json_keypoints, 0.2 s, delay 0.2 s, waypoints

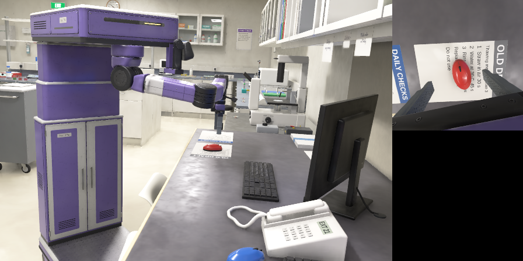R 427 489 964, 0 -1 -100, 82 -58 0, 110. Camera 1854 -824 1376, -76 62 -21, 62 78 5
{"arm": {"points": [427.3, 490.6, 1084.5, 373.7, 526.6, 964.3, 479.9, 451.9, 964.6]}}

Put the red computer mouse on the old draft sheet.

{"done": true}
